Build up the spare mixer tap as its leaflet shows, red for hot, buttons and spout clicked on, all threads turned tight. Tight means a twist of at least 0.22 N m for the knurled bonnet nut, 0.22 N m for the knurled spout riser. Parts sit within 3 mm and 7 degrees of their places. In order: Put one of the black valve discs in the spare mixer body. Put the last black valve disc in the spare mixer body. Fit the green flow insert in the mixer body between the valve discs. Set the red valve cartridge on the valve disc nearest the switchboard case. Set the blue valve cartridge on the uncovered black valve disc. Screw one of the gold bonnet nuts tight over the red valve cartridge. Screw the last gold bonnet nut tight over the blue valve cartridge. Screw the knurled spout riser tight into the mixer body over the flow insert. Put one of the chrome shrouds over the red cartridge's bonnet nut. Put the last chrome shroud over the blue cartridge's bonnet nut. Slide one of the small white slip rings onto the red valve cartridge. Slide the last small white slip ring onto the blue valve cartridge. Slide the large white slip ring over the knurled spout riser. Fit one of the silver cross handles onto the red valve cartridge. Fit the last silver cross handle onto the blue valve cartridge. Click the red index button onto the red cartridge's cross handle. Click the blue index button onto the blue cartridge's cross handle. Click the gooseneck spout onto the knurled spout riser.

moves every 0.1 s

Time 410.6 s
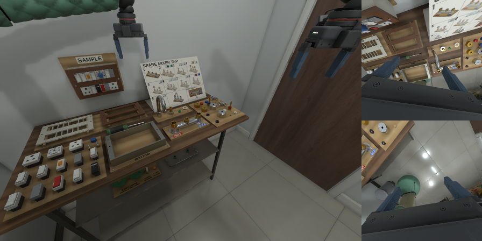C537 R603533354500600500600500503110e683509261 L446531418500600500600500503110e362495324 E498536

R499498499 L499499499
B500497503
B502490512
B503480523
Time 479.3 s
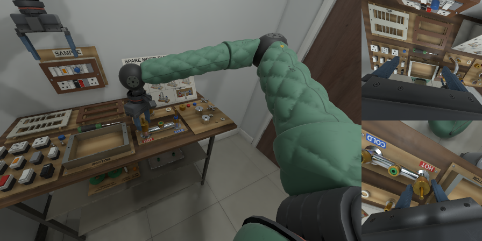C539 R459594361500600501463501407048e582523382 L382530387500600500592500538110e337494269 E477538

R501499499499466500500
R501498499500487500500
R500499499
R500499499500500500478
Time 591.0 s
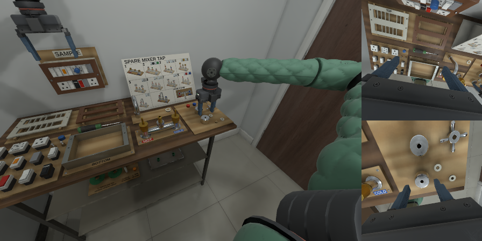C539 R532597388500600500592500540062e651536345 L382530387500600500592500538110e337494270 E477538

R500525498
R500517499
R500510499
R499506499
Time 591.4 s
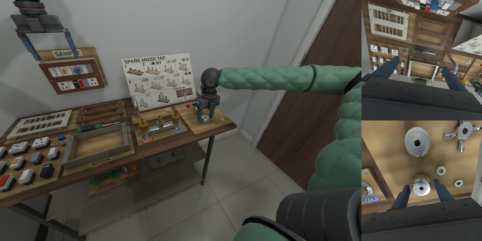C539 R532606388500600500592500540062e651539346 L382531387500600500592500538110e337494270 E477538

R499502499e494497505
R500500499
R500499499
hold
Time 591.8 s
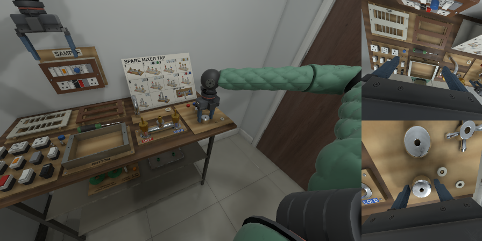C539 R532607388500600500592500540062e651538346 L382530387500600500592500538110e337494270 E477538

R499499498500500499481
hold
R500498499500500500500
R500498499
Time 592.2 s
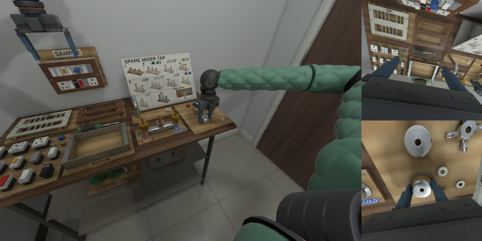C539 R532607388500600500592500540047e651538346 L382530387500600500592500538110e337494270 E477538

hold
hold
R500497499
R500492499
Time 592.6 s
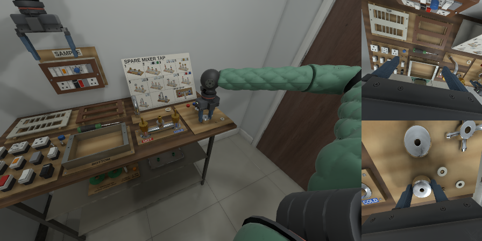C539 R532606388500600500592500540047e651538346 L382530387500600500592500538110e337494270 E477538

R499484498
R496471497
R491460496
R481454492e483480513
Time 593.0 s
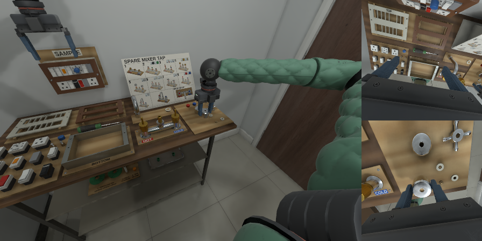C539 R529594387500600500592500540047e650535346 L382530387500600500592500538110e336494270 E477538

R471457488e475475519
R462462485e467474524
R456470483e462477527
R452477482e458477528
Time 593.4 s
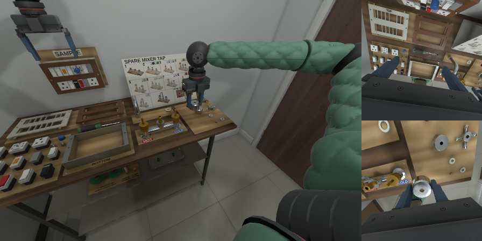C539 R513580381500600500592500540047e639525354 L382530387500600500592500538110e337494270 E477538

R450481481e454477528
R449485480e451478527
R448488479e449480526
R448489479e447482524
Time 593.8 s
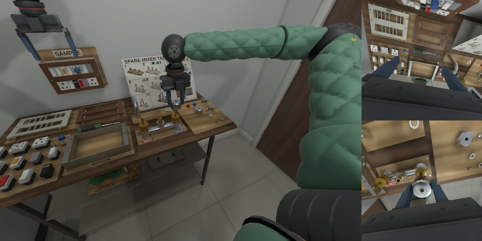C539 R492575373500600500592500540047e620515365 L382530387500600500592500538110e337494270 E477538

R449490480e446484522
R449494480e445486520
R449498480e444488518
R451505480e444494517
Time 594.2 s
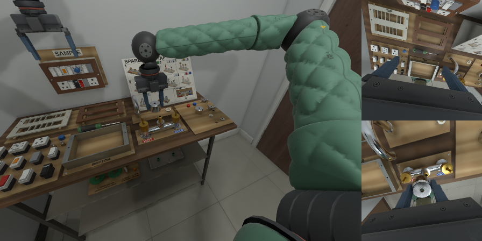C539 R470573365500600500592500540047e598507373 L382530387500600500592500538110e337494270 E477538

R456511482e449500516
R470517488e462506513
R483519493e476509509
R495515496
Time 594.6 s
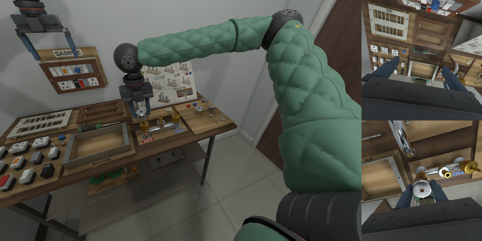C539 R459581361500600500592500540047e583507377 L382531387500600500592500538110e338494269 E477538

R500509498
R502504500
R501502500
hold
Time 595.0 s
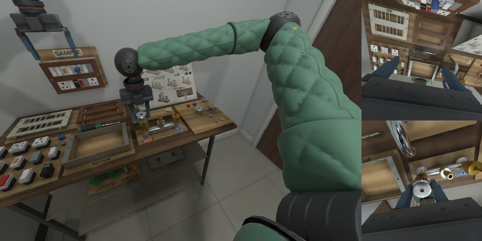C539 R459583361500600500592500540047e582508378 L382530387500600500592500538110e337494269 E477538

hold
hold
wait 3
R503499499
hold
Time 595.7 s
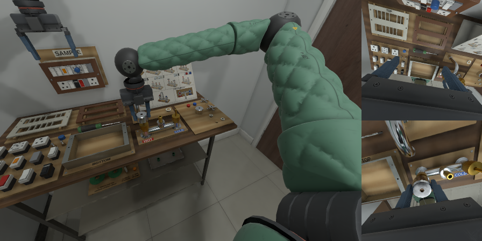C539 R459583361500600500592500540047e583508378 L382530387500600500592500538110e338494269 E477538

hold
hold
R500503500
R500508500
R501508499
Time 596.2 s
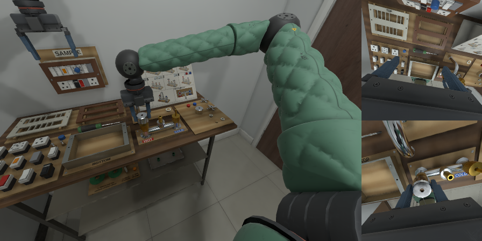C539 R459585361500600500592500540047e582509378 L382530387500600500592500538110e337494269 E477538

R501505499
R501503499
R500502499
R501502499
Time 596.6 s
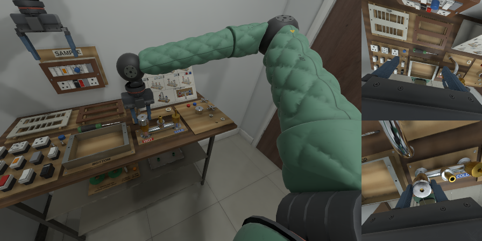C539 R459587361500600500592500540047e582511379 L382530387500600500592500538110e337494269 E477538

R501501499
hold
hold
R501508499
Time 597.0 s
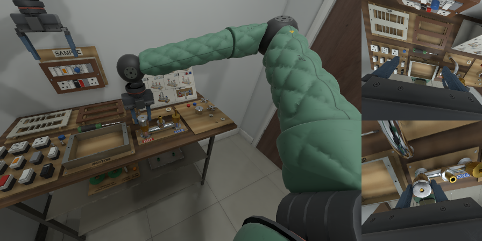C539 R459587361500600500592500540047e582511379 L382530387500600500592500538110e337494269 E477538

R501517499
R501519499
R501512499e494506503
R501506499e495503502
